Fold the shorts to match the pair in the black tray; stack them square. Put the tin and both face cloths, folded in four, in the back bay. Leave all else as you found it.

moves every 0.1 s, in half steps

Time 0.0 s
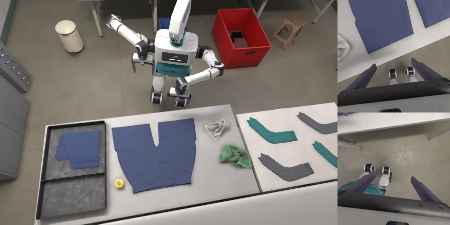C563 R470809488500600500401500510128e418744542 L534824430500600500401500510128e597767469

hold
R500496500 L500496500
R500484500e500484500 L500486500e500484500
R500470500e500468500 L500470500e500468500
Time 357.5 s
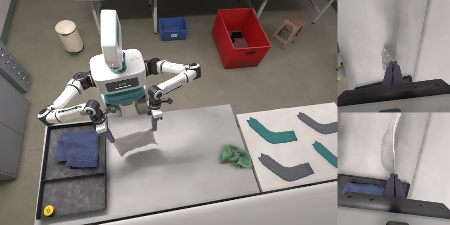C563 R435782343525592468524463410002e352755366 L493782362499592461534463414003e549736437

hold
hold
hold
hold
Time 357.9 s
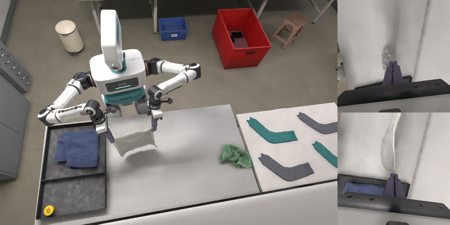C563 R435782343525592468524463410002e352755366 L493782362499592461534463414003e549736437

hold
hold
hold
hold
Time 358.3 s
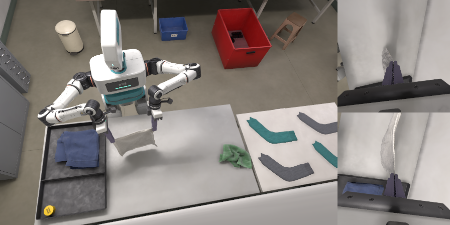C563 R435782343525592468524463410002e352755366 L493782362499592461534463414003e549736437

hold
hold
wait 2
R500504497 L501504496498500499500
R502508494499500502500 L502510494
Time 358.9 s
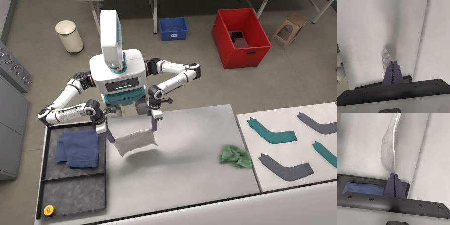C563 R435782343525592468524463410002e352755366 L493782362500592460534463414003e549736437

R503512490 L503514490
R504516485 L506516487
R504520483 L506520484497500500500
R505524481 L505524481
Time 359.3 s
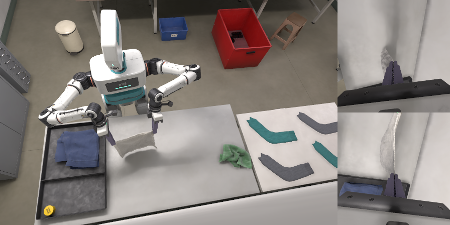C563 R436786340524592468524463410002e352757366 L494786359500592460534462414003e549738436

R508528478497498500500e498508499 L508528478
R508530475 L510530475498498499500
R506530474496500499500 L509530474496498499500
R509532474 L509532474496500499500
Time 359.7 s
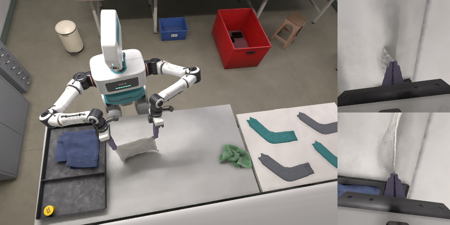C563 R437792334524591467524461411002e352760365 L496793354501591458534461415003e549741434

R509530474496500499500 L509530474496500499500
R509530474 L510530472496498499500
R510530472496500499500 L510530472496498499500
R510530472 L510530472496500499500
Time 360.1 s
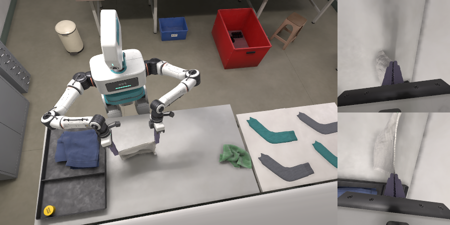C563 R439799328525590464524459412002e353764364 L498799348502590456534458416003e549744431

R510530472496500499500 L509530471496500499500
R510530472496500499500 L509530471496498499500
R510530472496500499500 L510528472496498499500
R509528471497500497500 L510528472496500499500
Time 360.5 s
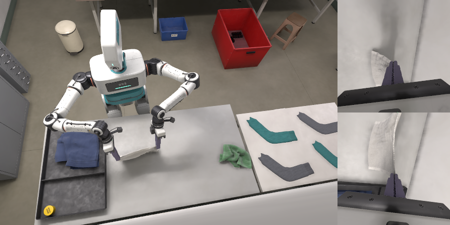C563 R442806322525589462523457413002e355767364 L500806341502589454534456417003e549748428

R510528469495500496500 L511528470496500499500
R510528469494502498500 L509528471496500499500
R510528469496502499500 L510526469494498498500e492506488
R511526470496500499500 L510526469
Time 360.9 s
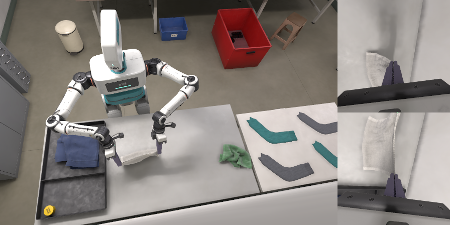C563 R444812315526588459522454414002e356771363 L502813335503587451534453418003e547750426

R511526470494500498500 L511524468496500499500
R511524468494500498500 L511526468494500498500
R511524468496500499500 L511526468493498499500
R510524466496500499500e513508497 L511524468494498501500
